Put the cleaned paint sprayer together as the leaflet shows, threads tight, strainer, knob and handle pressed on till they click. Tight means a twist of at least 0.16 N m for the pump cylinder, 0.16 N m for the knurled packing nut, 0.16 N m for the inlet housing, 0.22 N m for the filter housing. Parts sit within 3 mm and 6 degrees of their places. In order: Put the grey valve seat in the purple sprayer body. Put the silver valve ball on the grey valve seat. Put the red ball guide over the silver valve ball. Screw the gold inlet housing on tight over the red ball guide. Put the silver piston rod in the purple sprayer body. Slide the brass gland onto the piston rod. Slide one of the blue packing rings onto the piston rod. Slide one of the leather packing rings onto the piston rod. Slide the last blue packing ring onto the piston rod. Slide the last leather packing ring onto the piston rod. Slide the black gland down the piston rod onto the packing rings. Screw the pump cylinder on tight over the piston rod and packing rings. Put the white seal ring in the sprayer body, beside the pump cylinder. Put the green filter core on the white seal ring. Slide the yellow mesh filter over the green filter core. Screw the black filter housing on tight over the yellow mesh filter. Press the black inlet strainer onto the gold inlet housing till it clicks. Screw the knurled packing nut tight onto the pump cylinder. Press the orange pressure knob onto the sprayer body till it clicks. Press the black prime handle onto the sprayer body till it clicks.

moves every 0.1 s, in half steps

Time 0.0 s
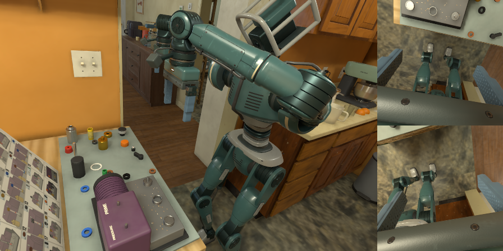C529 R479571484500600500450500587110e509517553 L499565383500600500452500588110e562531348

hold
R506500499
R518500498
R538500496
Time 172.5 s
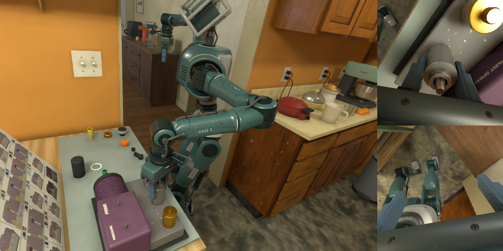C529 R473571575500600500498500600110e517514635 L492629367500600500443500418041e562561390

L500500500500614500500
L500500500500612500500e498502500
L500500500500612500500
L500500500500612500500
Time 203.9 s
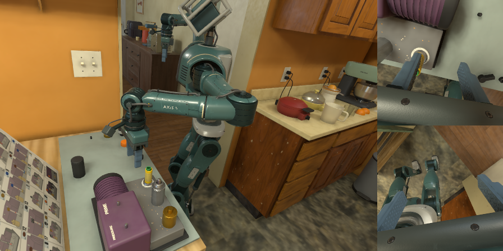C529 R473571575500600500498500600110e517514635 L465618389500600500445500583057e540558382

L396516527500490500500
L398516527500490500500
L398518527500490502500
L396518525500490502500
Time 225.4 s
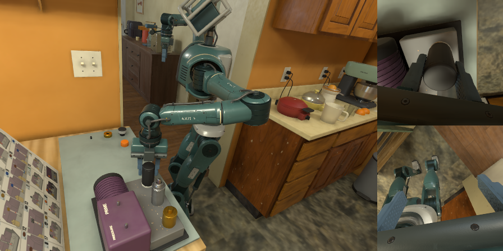C529 R473571575500600500498500600110e517514635 L481628386500600500599500512042e555557387

L502498500500618500500
L502498500500618500500e500502500
L502498500500618500500
L502498500500602500500
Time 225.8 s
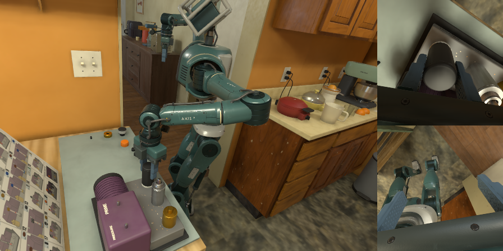C529 R473571575500600500498500600110e517514635 L481628386500600500567500425042e555557387

L500498500500570500500
L500498500500538500500
L500498500500516500500
hold
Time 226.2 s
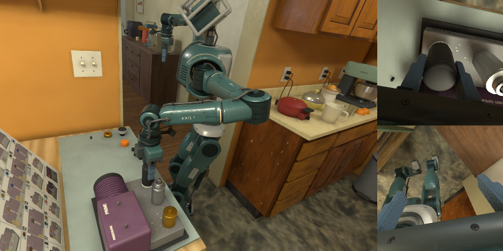C529 R473571575500600500498500600110e517514635 L481628386500600500546500411042e555556387

hold
L500498500500500500514
L500498500500500500508
hold
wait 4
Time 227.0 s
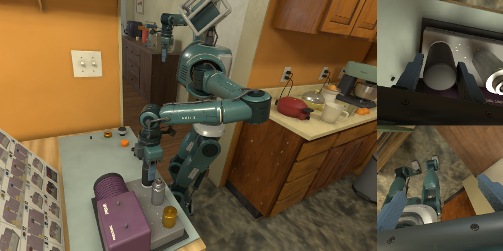C529 R473571575500600500498500600110e517514635 L481628386500600500546500411050e555556387

hold
L502500500500492500500e506508501
L502500500500452500500e504508502
L500500500500408500500
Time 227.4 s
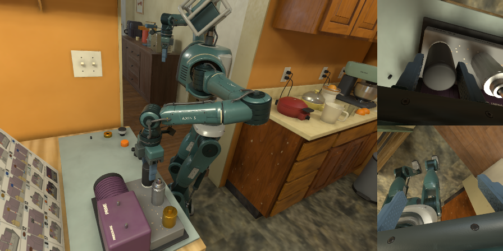C529 R473571575500600500498500600110e517514635 L482628386500600500558500418050e555557387

L500500500500386500500e500502500
L500500500500382500500
L500500500500382500500e502506500
L500500500500382500500
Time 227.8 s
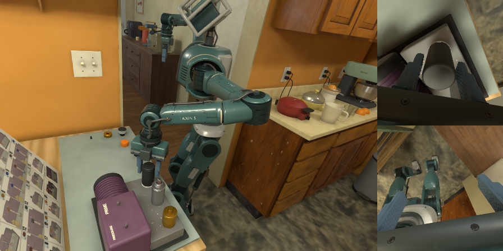C529 R473571575500600500498500600110e517514635 L481628386500600500599500489050e555557387

L500500500500382500500
L500500500500382500500e502502500
L498500500500382500500
L500500500502382500500e502506500
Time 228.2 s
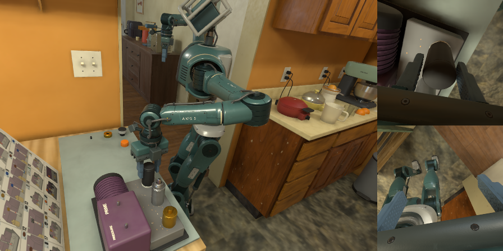C529 R473571575500600500498500600110e517514635 L481628386500600500580500560050e555558387

L500500500502380500500
L500500500500380500500e502508498
L500500500500382500500
L500500502500382500500
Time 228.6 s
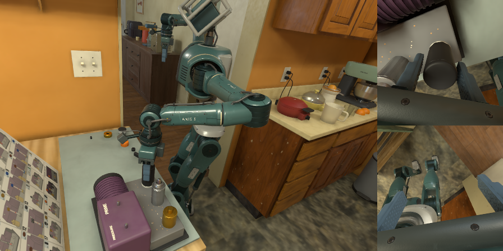C529 R473571575500600500498500600110e517514635 L481628386500600500506500600050e556559387

L500500500500382500500e500502498
L500500500500382500500
L500500500502382500500e502508500
L500500500502382500500
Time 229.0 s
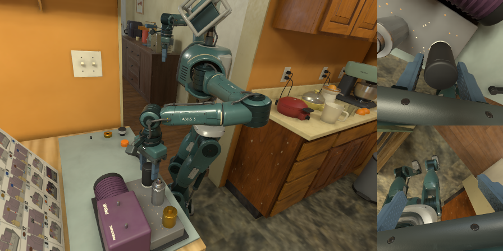C529 R473571575500600500498500600110e517514635 L481628386500600500421500561050e556559387

Re500500500 L500500500500380500500e502508500
L500500500500380500500
L500500500500382500500e502506502
L500500500500382500500
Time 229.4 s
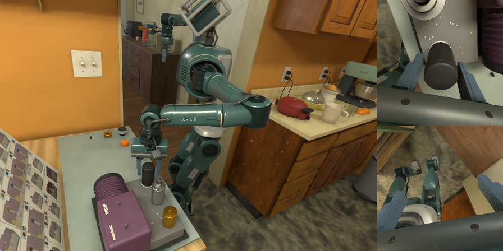C529 R473571575500600500498500600110e517514635 L481628386500600500402500480050e556560387

L500500500500382500500e498504500
L500500500500386500500
L500500500500414500500e498504500
L500500500500446500482
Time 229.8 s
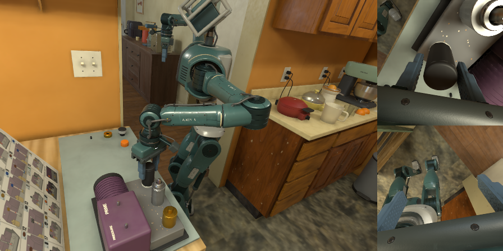C529 R473571575500600500498500600110e517514635 L481627386500600500444500417050e556561387

L500500500500474500500
L500500500
hold
L500500502500508500500
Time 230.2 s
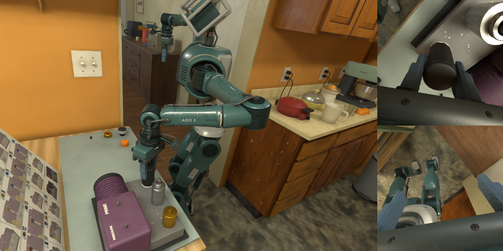C529 R473571575500600500498500600110e517514635 L481628386500600500455500411042e556561387

L500500502500546500500e498500500
L500500502500588500500
L500500502500610500500e500498500
L500500502500614500500
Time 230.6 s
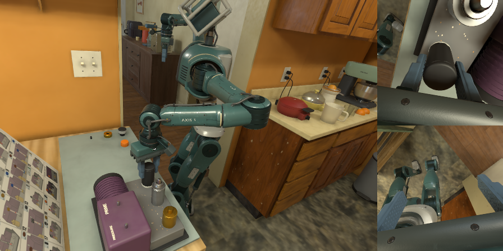C529 R473571575500600500498500600110e517514635 L481628386500600500422500437042e556560387

L500500502500614500500e500500500
L500500502500614500500
L502500502500614500500
L502500502500614500500e500498502
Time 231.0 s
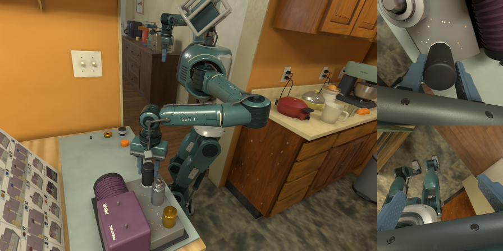C529 R473571575500600500498500600110e517514635 L481628385500600500401500514042e555559387

L502500502500614500500
L502500502500614500500
L502500502500614500500e502496500
L502500502500614500500
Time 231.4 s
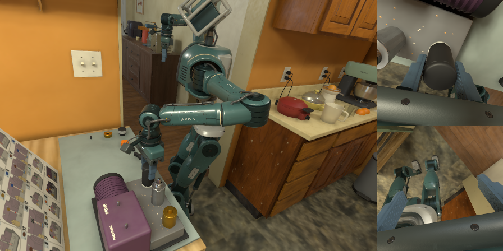C529 R473571575500600500498500600110e517514635 L481628386500600500451500587042e555559387

L502500502500614500500e502500500
L502500502500616500500
L502500502500616500500e504500500
L504500500500614500500
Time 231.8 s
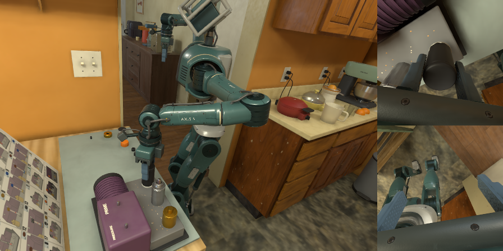C529 R473571575500600500498500600110e517514635 L481628386500600500531500595042e555558387

L504500500500614500500
L502500500500614500500e502500500
L502500500500614500500
L502500500500610500500
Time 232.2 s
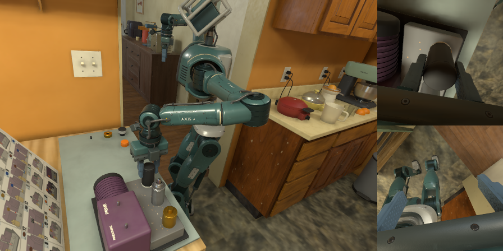C529 R473571575500600500498500600110e517514635 L481628386500600500591500542042e555558387

L502500500500584500500
L502500500500558500500e506502501
L502500500500544500500
L502500500500542500500
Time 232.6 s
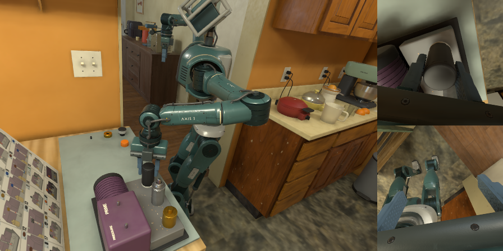C529 R473571575500600500498500600110e517514635 L481628386500600500600500493042e555557387

L502500500500542500500
L502500500500542500500
L502500500500540500500
L502500500500540500500e500504500
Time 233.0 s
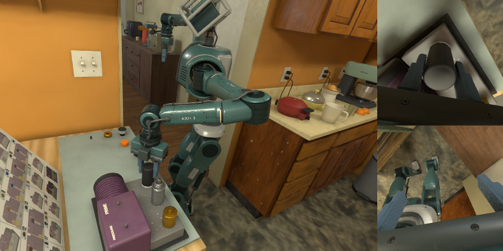C529 R473571575500600500498500600110e517514635 L481628386500600500593500463042e555556387

L502500500500542500500
L502498500500542500500
L500498500500542500500
L500498498500542500500
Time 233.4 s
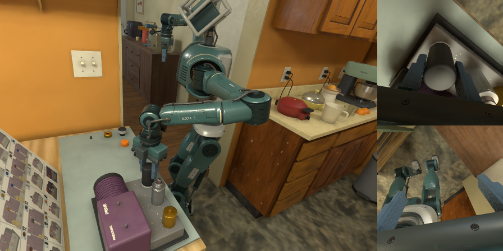C529 R473571575500600500498500600110e517514635 L481628386500600500581500441042e555557387

L500500498500532500500
L500500500500522500500
L500500500500496500500
hold
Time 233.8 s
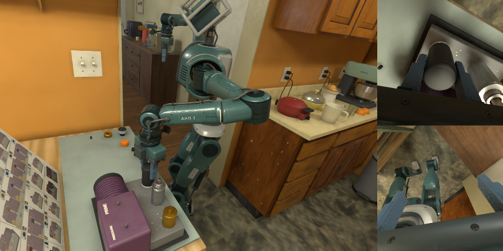C529 R473571575500600500498500600110e517514635 L481628386500600500568500427041e555556387

L500500500500492500500
hold
hold
L500500500500508500500
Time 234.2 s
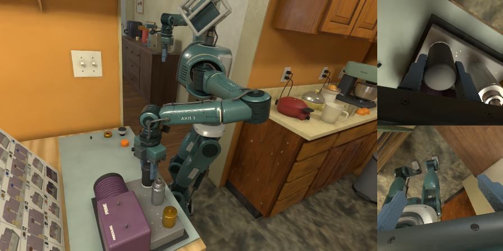C529 R473571575500600500498500600110e517514635 L481628386500600500571500430041e555556387

L500500500500520500500
L500500500500530500500
L500500500500530500500
L500500500500522500500
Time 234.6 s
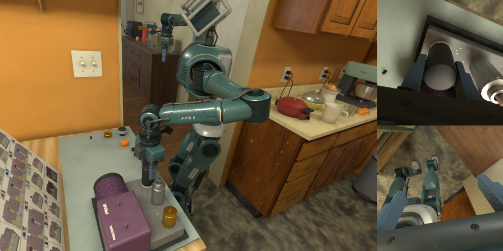C529 R473571575500600500498500600110e517514635 L481628386500600500560500420041e555555387

L500500500500514500500
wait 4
L500502502
hold
hold
L500502502500506500515
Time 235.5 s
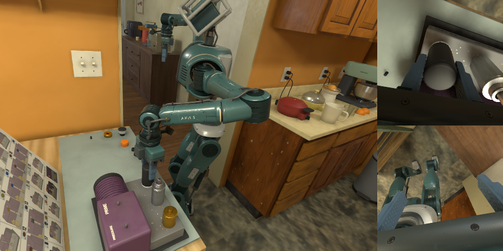C529 R473571575500600500498500600110e517514635 L481628386500600500558500418042e554555386

L500502502500506500513
L500502500500504500500
hold
L500492500
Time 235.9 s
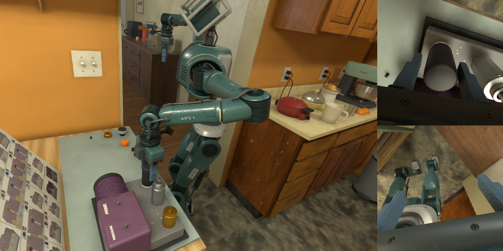C529 R473571575500600500498500600110e517514635 L481628386500600500556500417055e554555386

L500476500
L497454506500498500500e510508503
L490434519500492500500
L478440544500480500500
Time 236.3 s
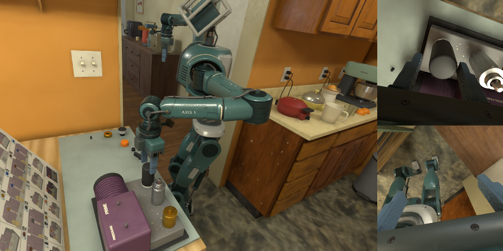C529 R473571575500600500498500600110e517514635 L481619387500600500558500419055e555556387

L464468576500466500500
L458496595500456500500
L454512599500456500500
L454518597502456500500
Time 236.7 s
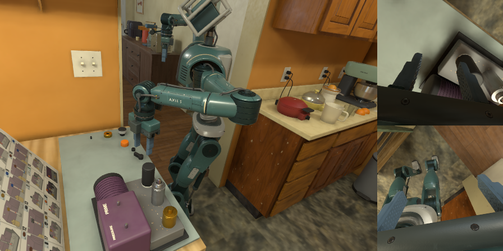C529 R473571575500600500498500600110e517514635 L472616405500600500578500438055e544556383

L454522597502456500500
L456526597500456500500
L456526597500456500500
L456526597502456500500
